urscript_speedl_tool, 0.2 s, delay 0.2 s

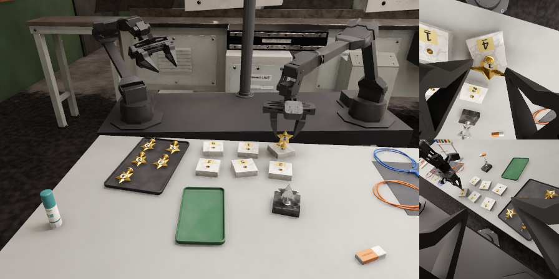R -140 271 957, 56 55 -61, -77 8 -63, 66. L 233 454 842, 0 100 -1, 99 0 -13, 49. Camera 526, 0 49 87, 100 0 0

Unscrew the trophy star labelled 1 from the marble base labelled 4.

speedl(in_tool([0.000, 0.000, 0.000, 0.00, 0.00, 0.00]), a=5) # right
rq_move(0) # right
speedl(in_tool([0.000, 0.000, 0.000, 0.00, 0.01, -1.95]), a=5) # left
rq_move(105) # left
